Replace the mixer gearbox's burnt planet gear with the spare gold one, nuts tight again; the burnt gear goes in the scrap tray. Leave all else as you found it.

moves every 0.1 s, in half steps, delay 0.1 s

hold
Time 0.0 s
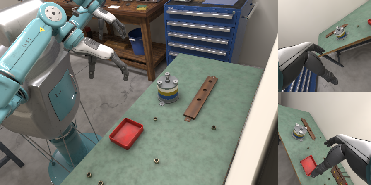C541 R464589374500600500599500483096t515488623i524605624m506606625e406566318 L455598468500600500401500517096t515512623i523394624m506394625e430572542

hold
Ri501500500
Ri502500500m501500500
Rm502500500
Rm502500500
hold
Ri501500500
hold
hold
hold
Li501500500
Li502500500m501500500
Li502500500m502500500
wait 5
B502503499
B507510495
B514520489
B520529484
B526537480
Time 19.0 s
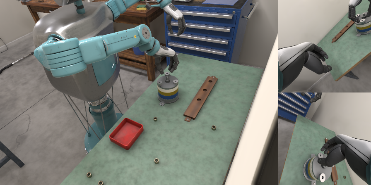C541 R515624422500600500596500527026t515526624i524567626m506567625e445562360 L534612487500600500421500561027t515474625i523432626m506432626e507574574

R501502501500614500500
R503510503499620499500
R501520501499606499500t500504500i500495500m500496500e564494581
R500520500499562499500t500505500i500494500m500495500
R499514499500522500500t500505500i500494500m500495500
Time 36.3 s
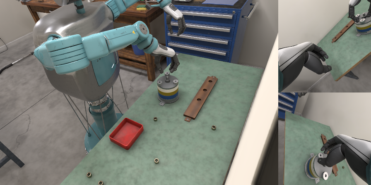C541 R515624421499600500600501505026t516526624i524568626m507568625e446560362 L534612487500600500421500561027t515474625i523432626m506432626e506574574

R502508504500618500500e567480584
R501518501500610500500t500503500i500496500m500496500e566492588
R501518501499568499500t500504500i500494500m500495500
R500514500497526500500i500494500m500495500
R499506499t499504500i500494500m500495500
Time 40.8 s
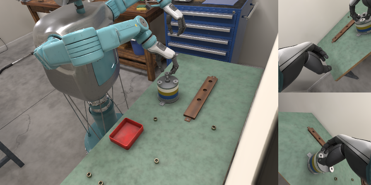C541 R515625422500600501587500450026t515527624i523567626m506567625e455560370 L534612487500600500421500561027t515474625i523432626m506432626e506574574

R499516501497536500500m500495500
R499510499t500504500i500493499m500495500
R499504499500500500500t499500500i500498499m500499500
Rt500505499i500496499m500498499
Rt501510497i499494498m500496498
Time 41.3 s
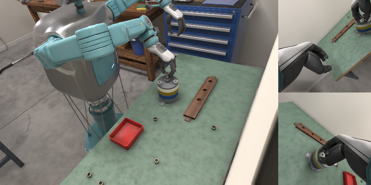C541 R515627422501600500571500429017t515530624i524561626m506562625e461561378 L534612487500600500421500561027t515474625i523432626m506432626e506574574

Rt501513496i499493498m500495498
R500502500500482500500m500495498e491496489
R500502500500438500500i498492498m500494498
R499502499501398501500e443508425
R499502499501382501500t501512497
R499502499500386500500e439518433
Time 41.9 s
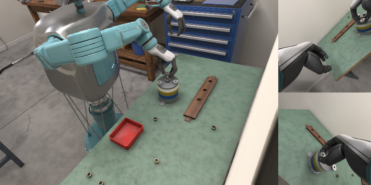C541 R515627422500600500593500463015t516532624i524561626m506561625e455562370 L534612487500600500421500561027t515474625i523432626m506432626e506574574

R499502499500400500500
R499502499500412500500e470512471
R501502499501418501500
R501502499501420501500
R500502497501422501500e508540494
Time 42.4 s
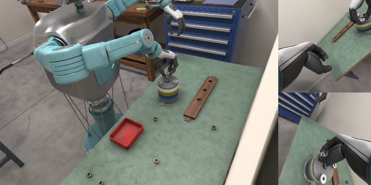C541 R515627422500600500587500549015t516532624i524561626m507562625e445566358 L534612487500600500421500561027t515474625i523432626m506432626e506574574

R500502497500420500500
R501502499500412500500
R501502499501404501500
R501502499500392503500e566540556
R501502499499384501500
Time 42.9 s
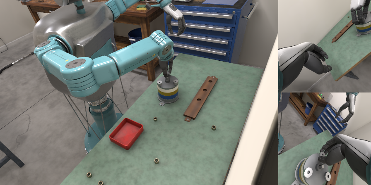C541 R515627421500600500529500596015t516532624i524561626m507561625e451579360 L534612487500600500421500561027t515474625i523432626m506432626e506574574

R500502500499380501500e578512596
R500502500499386501500t499509497i499493498m500496498
R500500500500424503500t500504499i500497499m500498499
R500498500499472501500t500499500i500501500m500501500
R500490500497536500500t500499500i500502500e483490468
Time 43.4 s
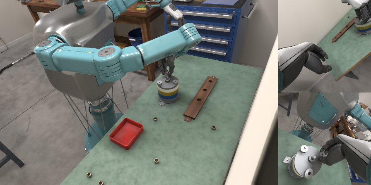C541 R515627421500600501439499579015t516531624i524561626m507562625e468582381 L534612487500600500421500561027t515474625i523432626m506432626e506574574

R499480499499588499500t500499500i499502500m500502500e450484418
R499480499500614500500t500498500i499502500m500502500e429482402
R499484499501620501500t500496500i499505500m500504500e421474411
R499492501503616500500t499497500e422462428
R499494501503610500500i500502499e433444452
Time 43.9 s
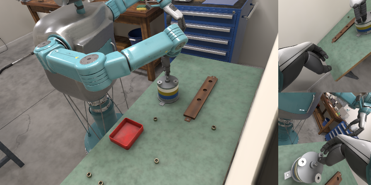C541 R515624421500600499505501600022t516528624i523565626m507565625e455578365 L534612486500600500421500561027t515474625i523432626m506432626e506574574

R499498501503600500500
R499498501501588499500e464430492
R499500501501578499500
R499498501503576500500
R499500501501578501500e501454523
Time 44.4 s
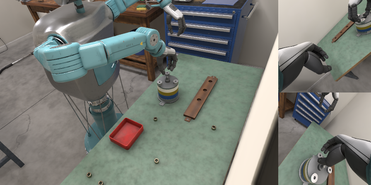C541 R515623421500600499579500561026t516527624i523567625m507567625e444562359 L534612487500600500421500561027t515474625i523432626m506432626e506573574

R501500501500578500500e514490515
R501500501500586500500e529510518
R501498501501602499500
R502504504501614499500
R503514503500620500500e571484592
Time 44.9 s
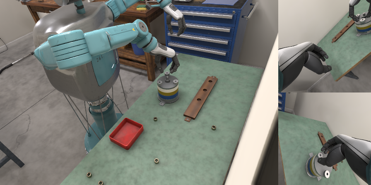C541 R515624421500600501599501488026t516527624i523567625m507567625e449557366 L534612486500600500421500561027t515474625i523432626m506432626e506574574

R501520501500600500500t500505500i500496500m500495500
R500516500497554500500
R499512499t500505500i500495500m500495500
R499508499500502500500t499500500i500495500m500494500
Ri500495500m500500499
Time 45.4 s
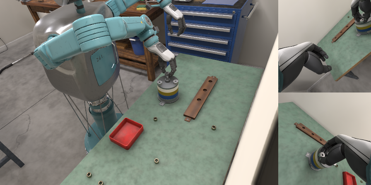C541 R515627422500600500571500429018t516530625i523563625m507563626e460556380 L534612487500600500421500561027t515474625i523432626m506432626e506574574

Rt500504499i500499500m500498499
R499502501t501510497i500499499m500497498
R499500501500494500500t501514496i499496498m499494498
R500500500500456500500t501512497
R501500499500412500500e453508432
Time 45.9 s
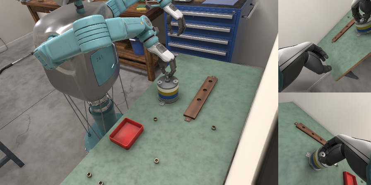C541 R515627422501600500572500430015t516532624i524562625m506562625e460556380 L534612487500600500421500561027t515474625i523432626m506432626e506574574

R500500497500386500500
R499500499500382500500t500512496i499495498e439524424
R500500500500394500500i499494498e449512446
R500500500500410500500
R501500499501420501500
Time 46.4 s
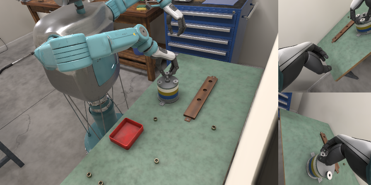C541 R515627422500600500599500514015t516532624i523562625m506561625e447560362 L534612486500600500421500561027t515474625i523432626m506432626e506574574

R501500499501422501500
R501498499501422499500e505560483
R501500499500420497500
R501500499499414499500
R500500500500406500500
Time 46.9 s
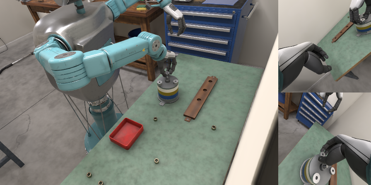C541 R515627421500600500565500576015t516532624i523562625m506561625e445571357 L534612487500600500421500561027t515474625i523432626m506432626e506574574

R501500501499398501500
R501500501500388500500
R501500501500382500500e576516586
R500500500499378499500
R499498501499400499500
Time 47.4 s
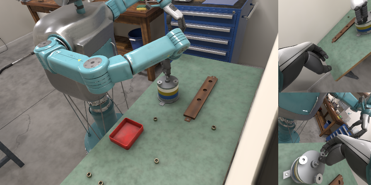C541 R515627421499600501477499597015t516532624i524562625m506562625e461583370 L534612487500600500421500561027t515474625i523432626m506432626e506574574

R499500501497446500500
R500500500
hold
hold
R500498500
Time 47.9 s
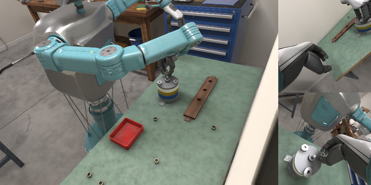C541 R515627421500600501437499577015t516532624i523562625m506561625e468583382 L534612487500600500421500561027t515474625i523432626m506432626e506574574

R500496500
R500494500
R500494500
R500488500
R500484500
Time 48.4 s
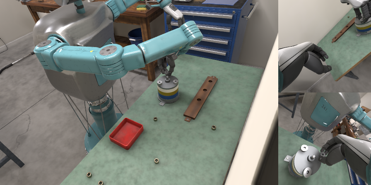C541 R515626421500600500437500577015t516532624i523562625m506561625e468582383 L534612487500600500421500561027t515474625i523432626m506432626e506574574

R500484500
R500486500
Rt499511497m501494498
hold
R500500500
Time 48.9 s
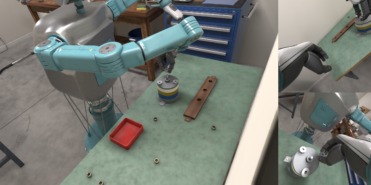C541 R515622421500600500437500577015t515532624i523562625m506561625e468581383 L534612487500600500421500561027t515474625i523432626m506432626e506574574

hold
hold
hold
hold
hold
R497486492500508500500t502512497m499494497e495486488
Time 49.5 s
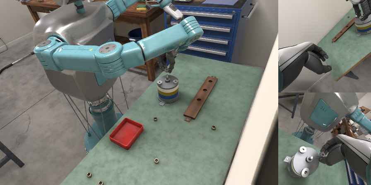C541 R515623421500600500437500577015t514532624i523561625m507562626e468581383 L534612487500600500421500561027t515474625i523432626m506432626e506574574

R495474479500518500500
R491474459501538499500
R484484443501556499500
R479492428500570500500e421496403
R477498421501576501500e409496406
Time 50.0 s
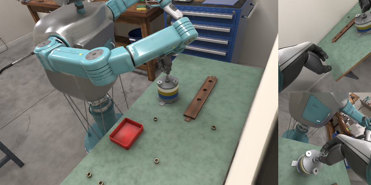C541 R513618412500600500464500593015t515532624i523562625m506561625e461578371 L534612487500600500421500561027t515474625i523432626m506432626e506574574

R475500419501580501500e404498415
R475502419500580500500e398500425
R475504419500580500500e396500437
R478506419500580500500e398498449
R478508419500578500500e406496462
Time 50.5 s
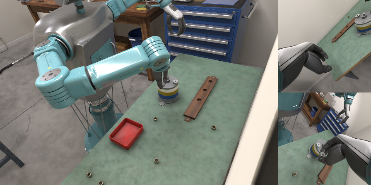C541 R507619391500600500536500593015t515532624i523562625m506561625e436578350 L534612487500600500421500561027t515474625i523432626m506432626e506574574

R477510421500578500500
R475516419500580500500
R477522421500580500500
R478526422500578500500
R478534422500576500500
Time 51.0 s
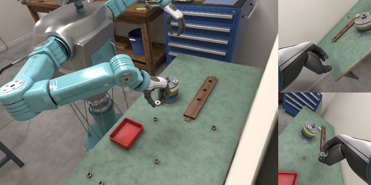C541 R501623369500600500589500546015t515532624i523562625m506561625e412578342 L534612487500600500421500561027t515474625i523432626m506432626e506574574

R479546425501574499500
R479558430500570500500
R484572443500556500500e477512499
R489580458500542500500
R493572475500526500500
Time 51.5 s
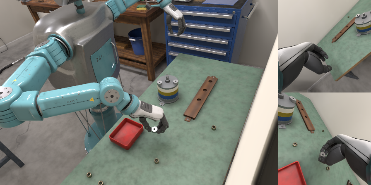C541 R496638352500600500599500489015t515532624i523562625m506561625e401582341 L534612487500600500421500561027t515474625i523432626m506432626e506574574

R497558489500512500500
R498540496
R500526500
R500514500
hold
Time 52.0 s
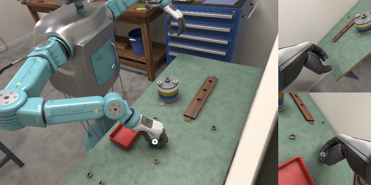C541 R495650349500600500598500480015t515532624i523562625m506561625e401585341 L534612487500600500421500561027t515474625i523432626m506432626e506574574

hold
Rt501509498i499495499m500496499
R500498500t500503499i500498499m500499499
Rt500499500i500501500m500501500
Rt500499500m500501500
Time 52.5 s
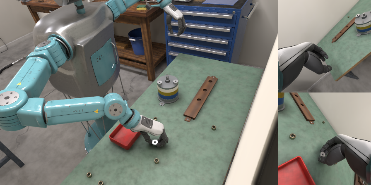C541 R495650349500600500598500480016t515531624i524562625m506562625e401585341 L534612487500600500421500561027t515474625i523432626m506432626e506574574

Rt500499500i500502500m500502500
Rt500498500i500503500m500502500
Rt500496500i500504500m500504500
R500494500t500497500m500503500
R500478500i500501500
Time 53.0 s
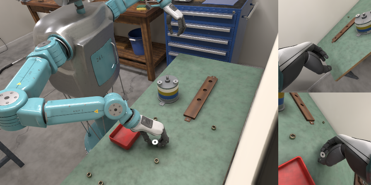C541 R495650349500600500598500480024t515527624i524566625m506566625e401585341 L534612487500600500421500561027t515474625i523432626m506432626e506574574

R500456503500502500500
R501436508500508500500
R504422520500518500500
R508418539500538500500e523468501
R512424559499554501500e554456505
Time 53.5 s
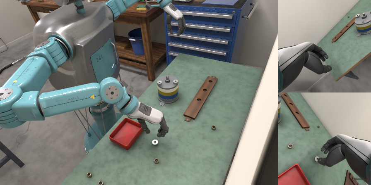C541 R496635352500600500596500471025t515527624i524567625m506567625e401582341 L534612487500600500421500561027t515474625i523432626m506432626e506574574

R514436571499566501500i500501500
R516452576500574500500
R516466578500578500500
R515474583500578500500
R516480584500578500500e626452566 Le501500501
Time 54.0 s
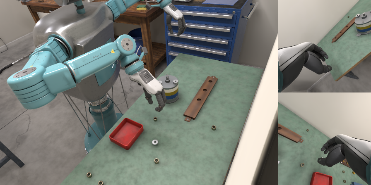C541 R499621371500600500560500420026t515526624i524568625m506567625e422572345 L534612487500600500421500561027t515474625i523432626m506432626e506574574

R516486584501580501500e616432587
R515490583501580501500e601420603
R515494583500580500500e589426617
R515496583500580500500e575434626
R516500581500578500500e565462617
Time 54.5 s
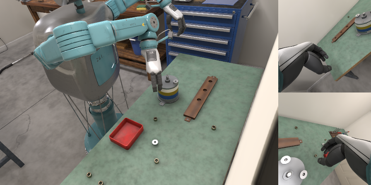C541 R503618393500600500492500400026t515526624i524568625m506567625e451555369 L534612487500600500421500561027t515474625i523432626m506432626e506574574

R513506573500570500500e555496592
R510520557500554500500e541512566
R506534532500532500500e527510545
R504540514500514500500
R499536504
